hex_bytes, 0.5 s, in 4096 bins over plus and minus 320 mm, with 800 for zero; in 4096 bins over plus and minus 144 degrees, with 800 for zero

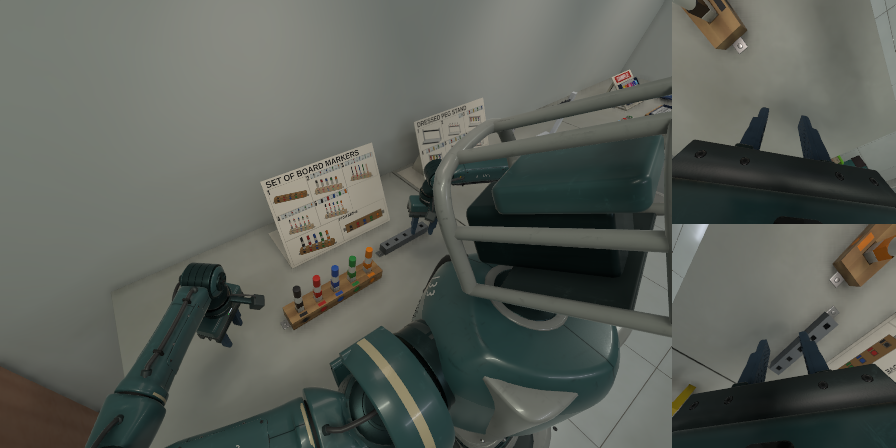R 265 669 643, 0 100 -1, -100 0 1, 42. L -241 668 315, 0 100 0, -23 0 -97, 42. Base. Camera 811, 0 71 71, 100 0 0

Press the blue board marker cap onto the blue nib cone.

done
